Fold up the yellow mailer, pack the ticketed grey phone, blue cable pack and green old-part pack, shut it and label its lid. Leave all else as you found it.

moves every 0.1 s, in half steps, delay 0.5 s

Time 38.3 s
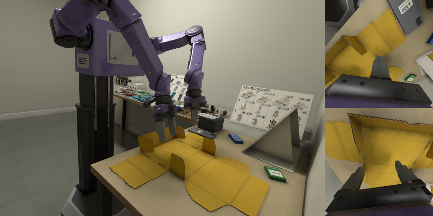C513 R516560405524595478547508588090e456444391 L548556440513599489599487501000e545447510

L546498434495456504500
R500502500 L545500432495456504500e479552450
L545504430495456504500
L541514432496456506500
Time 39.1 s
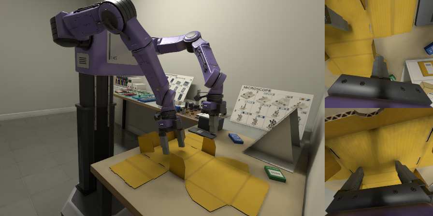C513 R523575410525594477568500574090e465457397 L564556419511599490585496553000e541458495

L499562496
L500534500
L500516500
hold
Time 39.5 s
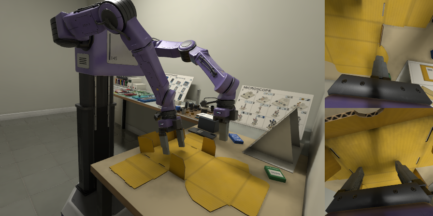C513 R523575410525594477568500574090e465457397 L571560408510599491569500572000e533473484

hold
hold
hold
hold
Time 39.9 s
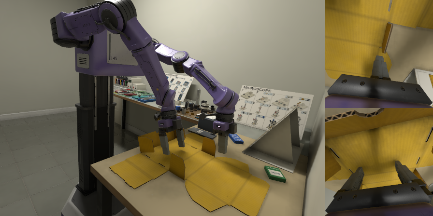C513 R523575410525594477568500574090e465457397 L571572407509599491567500574000e526486479

hold
R497498499
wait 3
R502510506
R504520511
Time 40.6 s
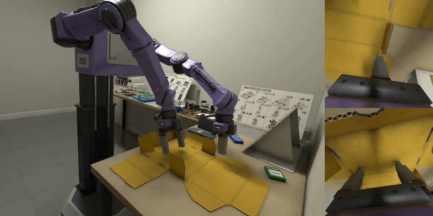C513 R523575410525594477568500574090e465457397 L571573407510599491568500574000e525486479

R504526511
R502522506 L499500503
R501518502 L492502512501500504500
R500514500 L484502521504500505500
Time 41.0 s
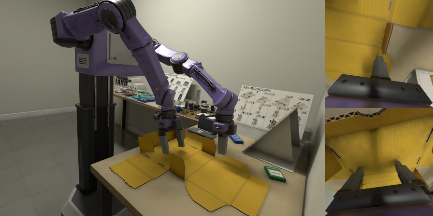C513 R523575410525594477567500574090e465456397 L571573407510599491568500574000e525486479

L482492521
L484478519
L483466517499500498500
L478460521496500495500e542418540
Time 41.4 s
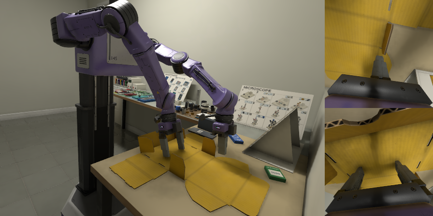C513 R523578411525594477568500574090e466460398 L571573407510599491568500574000e525486479

L470462528493500492500
R499514498 L463466533490500491500
R499514498501502502500 L464476535491500493500
L467486531494500496500
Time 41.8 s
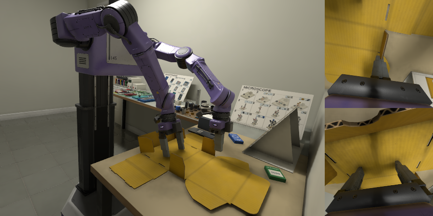C513 R523578411526594476567500574090e466460399 L568570411509599492568500574000e531480482

L478496521
R499514498500502500500 L487502511
L495506504503502501500
hold
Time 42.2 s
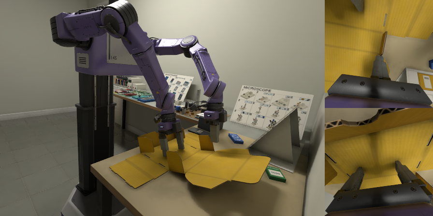C513 R523578412526594477567500574090e466460398 L563563415515598486567500574000e537464489

hold
L486506509499500498500
R499514496 L473504519497498497500
L459504528493498494500
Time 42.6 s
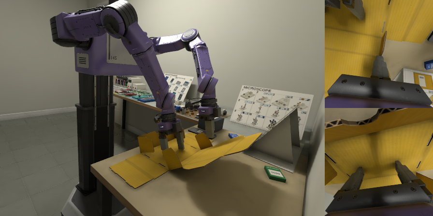C513 R523578412525594477567500574090e466460398 L560561418517597484567500574000e538456492

R499514498 L454510536493498492500e476446492
R499514496 L453518539492500490500e465448481
L455524540492500490500e454454468
L463530533493500492500e452468462
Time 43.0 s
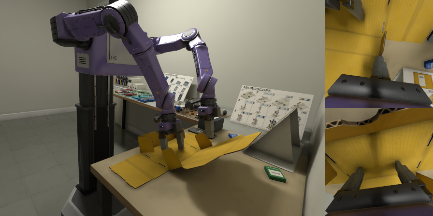C513 R523578412526594477567500574090e466460398 L559560419518597483568500574000e538455492

R499510496 L473530525493500494500
R494492489500502500500 L486524514
R490468480497502499500 L496518506
R484428468496500495500e473434478
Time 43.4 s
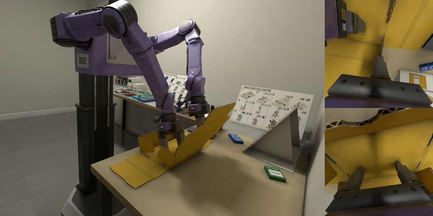C513 R523578412526594477567500574090e466460398 L551560425524595478567500574000e534445491

R477398460493500492470e457410471
R456398446486500486500e444406465
R438422436480500482500e439422463 L504510499
R420462434476500477500
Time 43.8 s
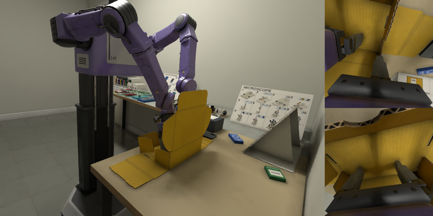C513 R522578411526594476567500574090e466460398 L546563429527593475567501574000e527440485

R417498443476500475500
R428538471479500478500e478548451
R446566499486498484500e487592447
R463580516490500489500e490618450
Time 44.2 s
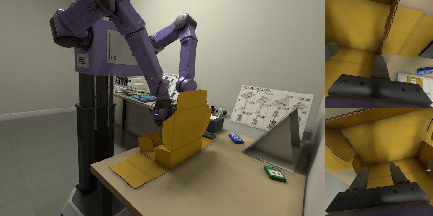C513 R517562403532590471567500574060e460446394 L546563429527593475567501574000e527440485

R478578515493500492500e484620457
R497560499e476596464
R516538481
R529522468
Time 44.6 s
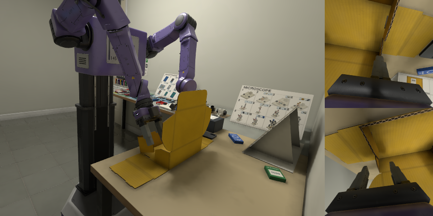C513 R504562395544581460567500574060e452443386 L546563429527593475567500574000e527440485

R532512467
R528512471500500500500
R524512474
hold
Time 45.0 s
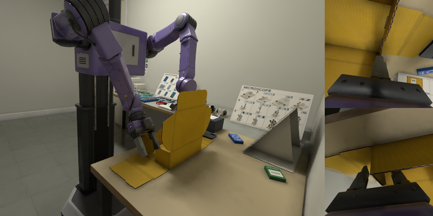C513 R500574396547577457567500574060e450463378 L546563429527593475567501574000e527440485

R507506491
hold
hold
R503504497 L505504496
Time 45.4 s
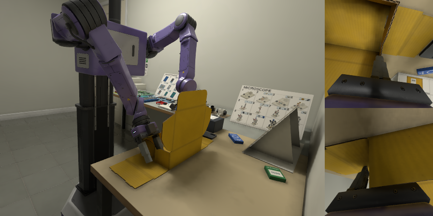C513 R506576391547577457567500574060e448465377 L546563429527593475567501574000e527440485

L504500494
L504498494
hold
hold
hold
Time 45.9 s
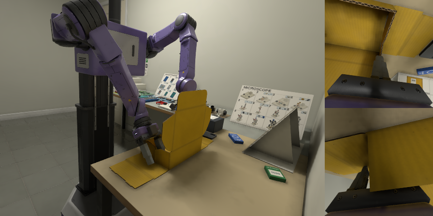C513 R507576390547577457567500574060e449466377 L546563429527593475567501574000e527440485

R501504497499500498460
R501504497499500498460
R501504497500500500460
R500506500500500500480
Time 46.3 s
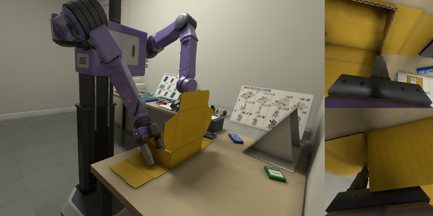C513 R507576390547577457567500574060e449465377 L547563429527593475567500574000e527439485

hold
hold
hold
hold
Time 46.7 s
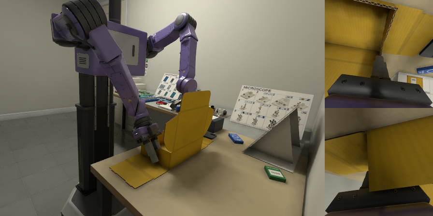C513 R507576390548577457567500574009e448465377 L547563429528593475567500574000e527439485

R497506499 L503490503505500502500
L504478511510500509500
L506466528512500521500
R497506497 L506464545510502533500
R487506488 L508476561504504539500
R476506477 L510490567499504543500
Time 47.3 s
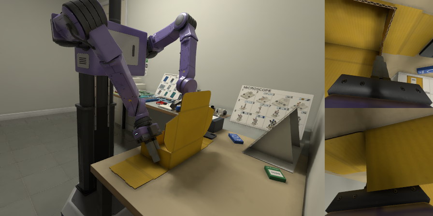C513 R507576390548577457567500574006e449465377 L547563429527593475567500574000e527439485

R463506463 L514504565493504543500
R457506454 L516508560487504541500
R453506447 L519512553482504539500
R453506447 L523512545478504538500
